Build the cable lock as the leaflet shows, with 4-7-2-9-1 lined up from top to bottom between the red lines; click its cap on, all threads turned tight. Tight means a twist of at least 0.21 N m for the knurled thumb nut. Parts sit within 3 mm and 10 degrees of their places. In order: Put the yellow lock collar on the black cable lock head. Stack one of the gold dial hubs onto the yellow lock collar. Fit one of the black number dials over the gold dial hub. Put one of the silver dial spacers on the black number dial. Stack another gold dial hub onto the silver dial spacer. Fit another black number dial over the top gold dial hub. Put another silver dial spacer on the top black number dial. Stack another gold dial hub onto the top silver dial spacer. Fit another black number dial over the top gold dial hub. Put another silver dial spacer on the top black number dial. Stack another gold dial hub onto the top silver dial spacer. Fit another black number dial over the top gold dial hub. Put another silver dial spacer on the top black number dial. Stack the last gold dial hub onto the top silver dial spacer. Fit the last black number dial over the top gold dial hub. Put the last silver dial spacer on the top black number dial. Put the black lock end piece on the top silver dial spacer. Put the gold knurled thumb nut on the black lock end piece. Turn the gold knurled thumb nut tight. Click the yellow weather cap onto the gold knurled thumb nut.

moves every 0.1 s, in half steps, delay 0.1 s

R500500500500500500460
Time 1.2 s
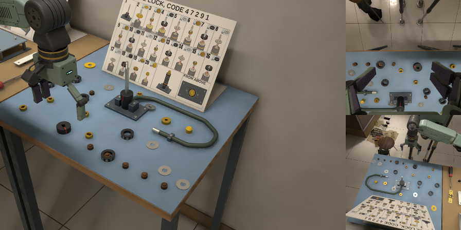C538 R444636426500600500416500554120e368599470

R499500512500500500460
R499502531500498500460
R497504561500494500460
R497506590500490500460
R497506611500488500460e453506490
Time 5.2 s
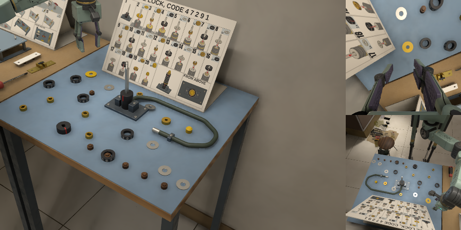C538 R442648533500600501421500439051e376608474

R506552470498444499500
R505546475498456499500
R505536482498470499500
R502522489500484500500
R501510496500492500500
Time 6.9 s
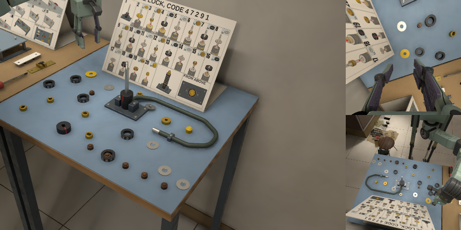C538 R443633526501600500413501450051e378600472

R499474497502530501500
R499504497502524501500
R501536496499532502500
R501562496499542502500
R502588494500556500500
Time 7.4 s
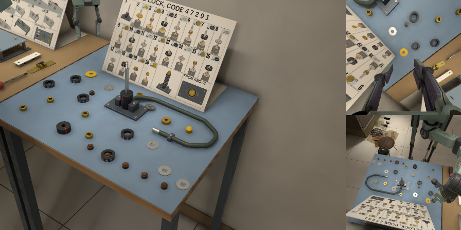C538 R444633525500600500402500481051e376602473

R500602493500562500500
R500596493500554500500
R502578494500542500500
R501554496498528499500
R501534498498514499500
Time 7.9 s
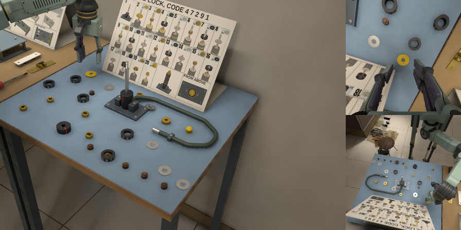C538 R444657524500600500404500528051e369615476

R501516498
hold
hold
hold
hold
R500516500
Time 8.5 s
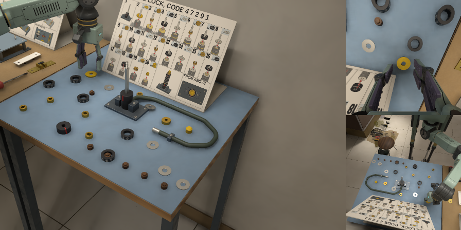C538 R444660523500600500405500532051e369616476

R500530500
R500534500
R500526500
R498514499
hold
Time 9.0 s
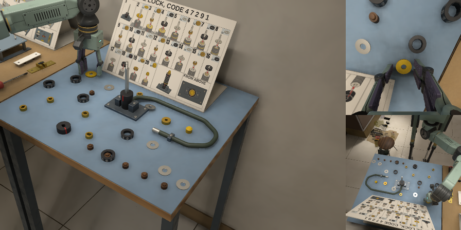C538 R444667523500600500405500532051e368619476

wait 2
R500502500
R500504500
hold
R500504500500502500500
hold
R500504500500500500500
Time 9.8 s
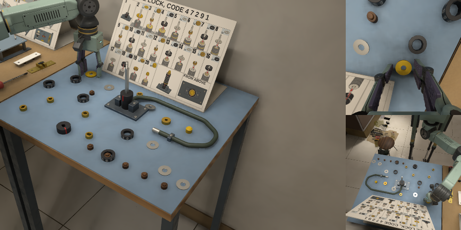C538 R444667523500600500405500532051e368619476

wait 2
R499504502500500500490
R499504502500500500490
R500504500500500500490
R502504501500500500490
hold
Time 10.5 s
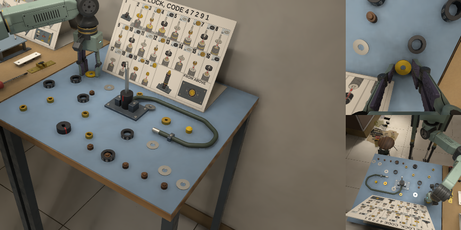C538 R444667523500600500405500532040e368619476

hold
R500496500500500500494
R500478500
R507452490
R520430475
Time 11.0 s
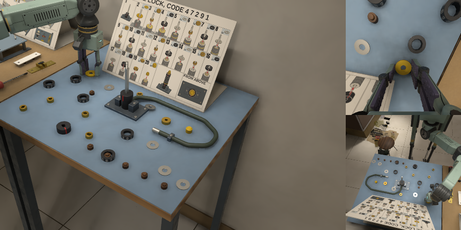C538 R444663523500600500405500532038e368617476

R535422456
R548424436500498500500
R556426424
R556428424
R560428422
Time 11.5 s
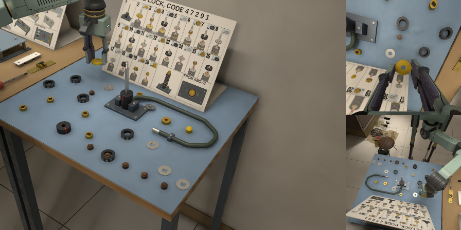C538 R455643508500600501405500532038e376605474

R561428421
R558432421
R558436421500498500500
R555450426
R552470434
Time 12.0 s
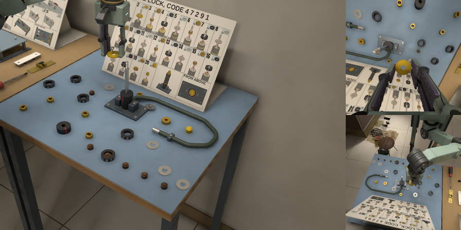C538 R472624486500600501405500531038e390595469

R541484446
R527496463
R513500480498500499500
hold
hold
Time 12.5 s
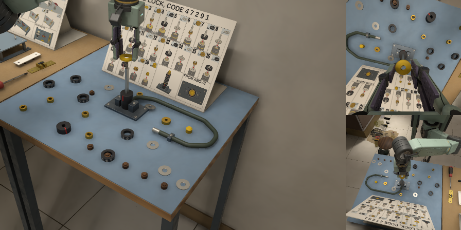C538 R480621476500600500405500530038e396593468

hold
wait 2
R502512501
R502524501
R502532501
R502536501
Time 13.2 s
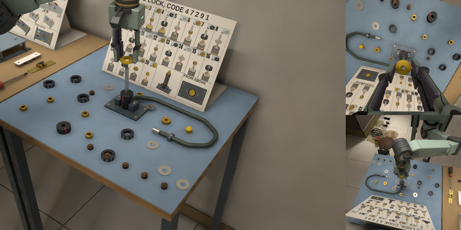C538 R480625476500600500405500531038e395595469

R500536500
R499536502
R500550500
R502566501e489524512
R502568501e491524510
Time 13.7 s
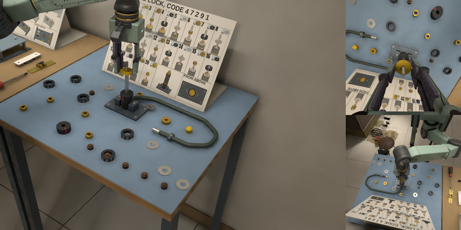C538 R480637476500600500405500531038e392600472

R502564501499500502500
R502550501
R500532500
R500516500
R502506501
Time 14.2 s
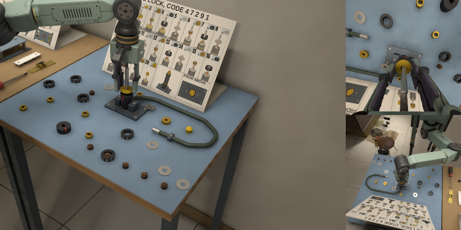C538 R480650476500600500405500531038e391606474

hold
hold
R501500498500500500512
hold
hold
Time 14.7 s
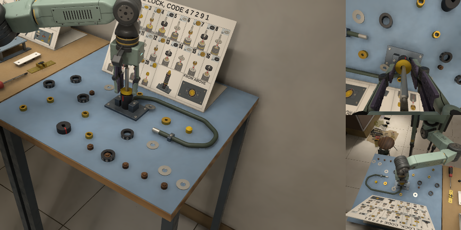C538 R480650476499600500405499531043e391606474

hold
hold
hold
R499490502
R499472502
R500444500500496500500
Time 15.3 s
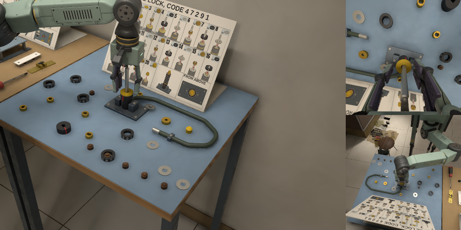C538 R480649476499600500405500531050e391604473

R501416498500492500500
R500404500500490500500
R497404501500488500500
R485422504500488500500
R464452510500488500500
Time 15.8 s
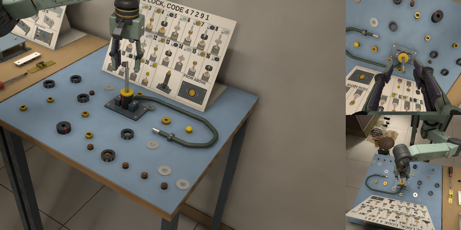C538 R479626476500600500403500522050e394593468

R440490517500488500500
R418520524500486500500
R410552526500484500500
R417580523499482502500
R432592519499484502500e420540508
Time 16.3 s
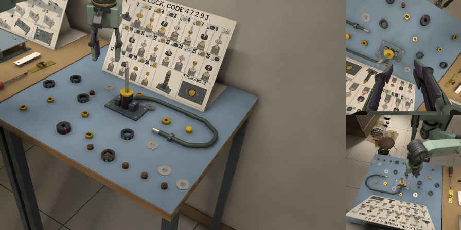C538 R460630481501600500400501509050e372598470

R448588516499488502500e436536505
R466570508500492500500
R483544503
R493526503
R499510502
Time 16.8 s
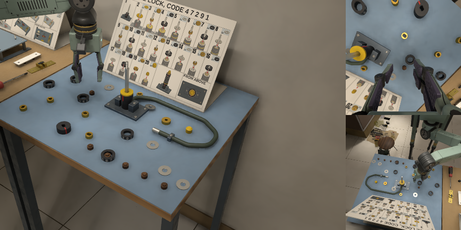C538 R450648484500600500400500501050e362605471

hold
hold
B496498500
B486491500
B473483500
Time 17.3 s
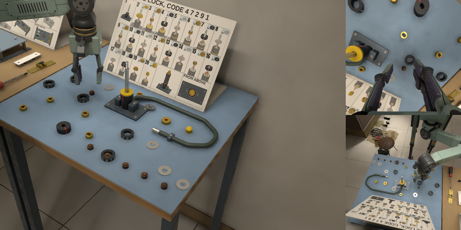C538 R450649483500600500400500501050e362605469

B464478500
B464479500
B473484501
B487493501
hold
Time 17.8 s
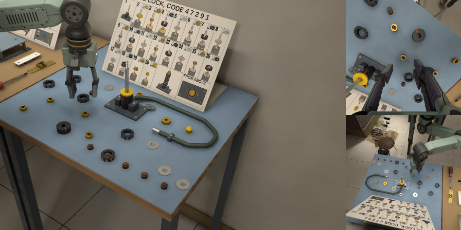C538 R449648463500600501400500501050e361605451

hold
hold
hold
hold
hold
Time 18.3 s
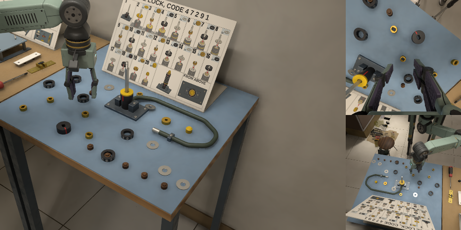C538 R449649464500600500400500501050e361605451

R501512498500500500484
R501526498
R501540498500502500500
R501544498
R502536497500502500500
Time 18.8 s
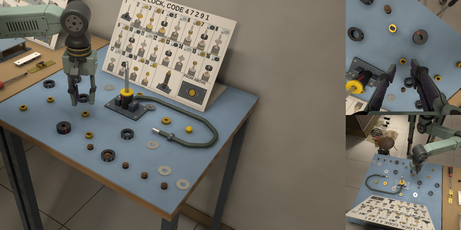C538 R449656464500600500400500502034e360609452

R501524498
hold
R500502500
hold
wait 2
R502514501500496500500
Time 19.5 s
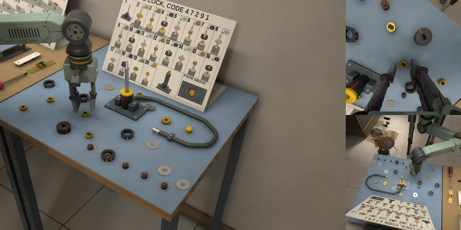C538 R449660464500600500400500502034e360610453

R502528501500494500500
R500532500500494500500
R499524502
R499514502
hold
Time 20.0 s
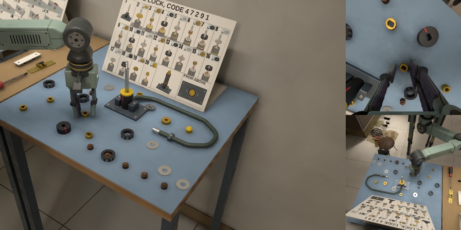C538 R449666464500600500400500499034e360613453

hold
hold
R500500500500500500482
hold
hold
hold
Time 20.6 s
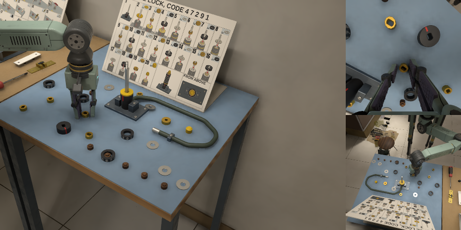C538 R449666464500600500400500499022e360613453

hold
hold
hold
R500500500500500500494
R500492500
R500478500500498500500
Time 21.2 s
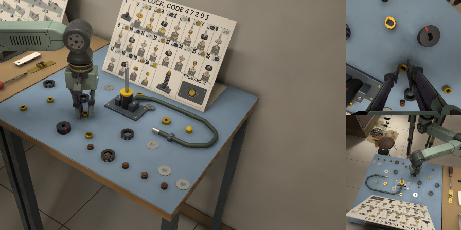C538 R449666464500600500400500499020e360613453

R503462499500490500500
R508452503500476500500
R517440507499456502500
R528426512500434500500
R539418514500420500500
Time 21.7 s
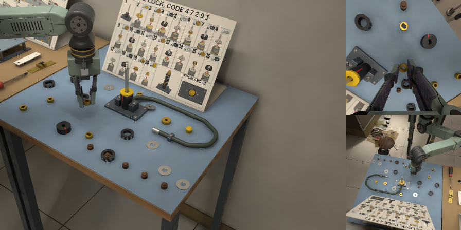C538 R453651465500600500406500466020e365603452

R545418516500412500500
R546422517500408500500e557462490
R545424519501406498500e560468490
R550428519503410499500e564462483
R556430521502416501500e578476488
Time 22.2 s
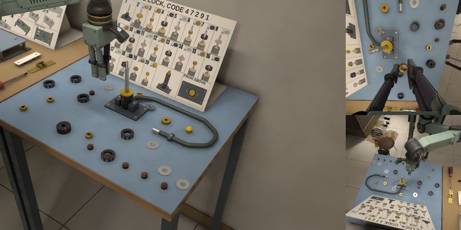C538 R466629470500600499464499407020e381591448

R558444522502428501500e583490491
R556468521501446498500
R546488517503468499500
R533496512
R519502508501498498500
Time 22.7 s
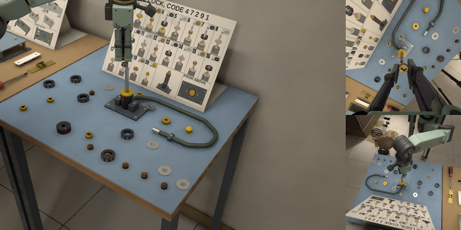C538 R479620475500600500506500400020e399590445

R508502506
R501500503500500500500
R500500500
hold
hold
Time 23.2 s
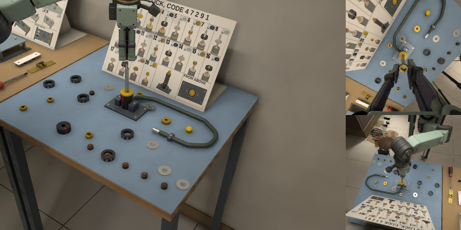C538 R480621476500600500506500400020e400590445

hold
R500512500
R500522500
R499532502
R499538502
R500538500
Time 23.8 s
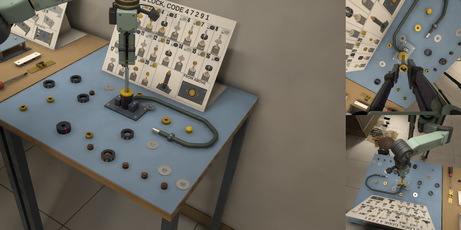C538 R480626476500600500506500400020e398593447

R500536500
R501548498
R501564498
R501570498
R501566498
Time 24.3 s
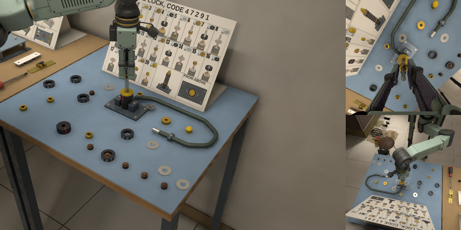C538 R480640476500600500506500400020e395599451

R501550498
R501532498
R501514498
R501504498
hold
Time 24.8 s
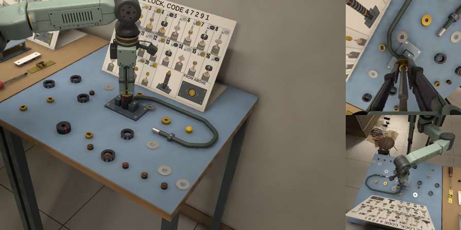C538 R480650476500600500506500400020e393602452

hold
R501502498500500500529
hold
hold
hold
hold
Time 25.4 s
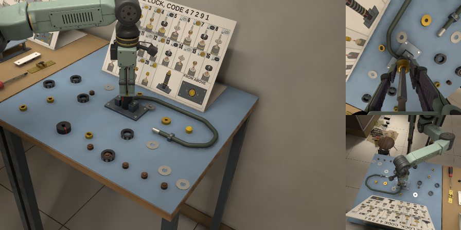C538 R480650475500600500506500400040e393602452

hold
hold
hold
R500490500
R500472500
R500444500
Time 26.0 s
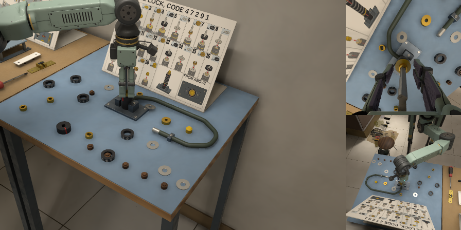C538 R480648476500600500506500400049e394601452

R500416500500498500500
R500402500500496500500
R499404497500496500500
R499428487499496502500
R499456470501496503500
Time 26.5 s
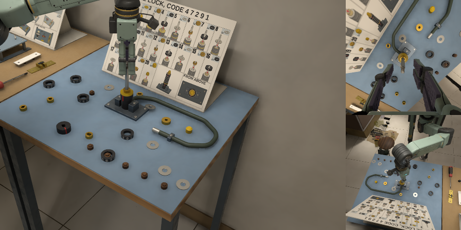C538 R480625475500600500509500400049e399591446

R498482446500498507500
R495506422498496513500
R495530405498494518500
R493554399497494522500
R492572398496494527500
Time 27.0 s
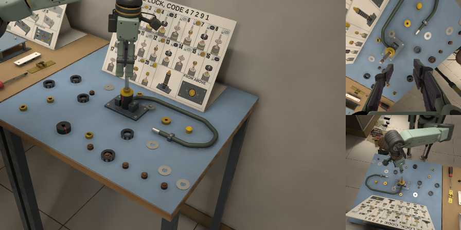C538 R479626456490599499513501401049e399588444

R494578402494494527500
R494580402494494527500
R493578406495494525500
R494574419495496521500
R497568437494496515500
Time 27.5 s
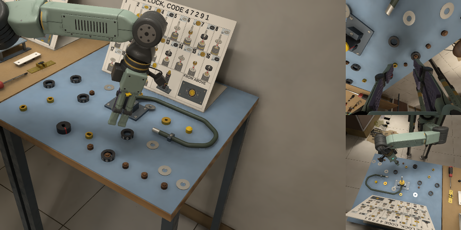C538 R477647429466594495518501402049e409593444

R498554460496498509500
R500538478e512510501
R501522491
R499510497
hold
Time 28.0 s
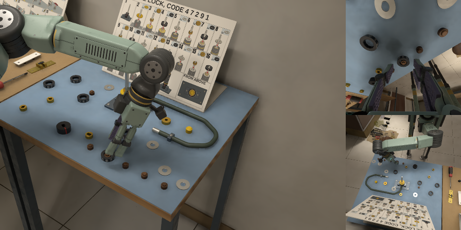C538 R476658421460591493519500402049e413597445

hold
hold
hold
R497502501500504493500
R493504500501510484500
R488506499502518475500e450516524
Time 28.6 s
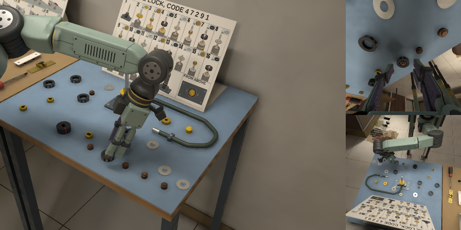C538 R476659421464593493517500401049e409596446

R487506498504526466500e434530533
R486508500501528462500
R487508498500526464500
R489514498499522470500
R493520500498514482500
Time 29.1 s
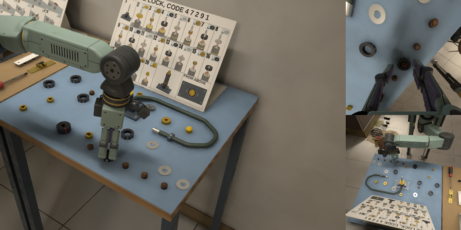C538 R472661421494600501493500400049e390603453

R497524501498506492500
R500524500
hold
R500504500
hold
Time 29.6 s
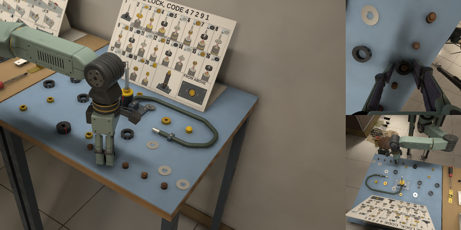C538 R472666421500600500489500401049e388606454

hold
R500500500500500500483
hold
hold
hold
hold
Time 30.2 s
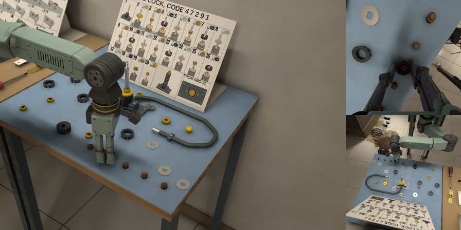C538 R472666421500600500489500401037e388606454

hold
R500500500500500500493
R500500500500500500504
R500492500
R500480500
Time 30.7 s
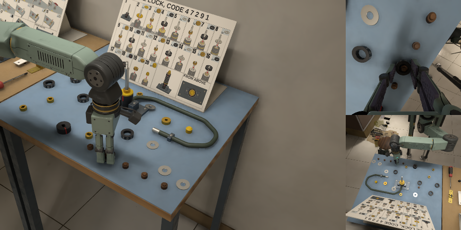C538 R472665421500600500489500401036e388605454

R501466503500490500500
R502456508500474500500
R503448521500456500500e498490496
R505440535500436500500e497494498
R508436549500420500500e492474490
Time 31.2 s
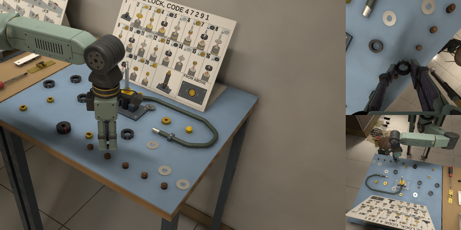C538 R472653425500600500521500402036e387602453

R508438556500412500500e498480492
R508444556500408500500e500482493
R509450554500406500500e502472487
R509450552502408501500e507482490
R507448553502408501500e508482491
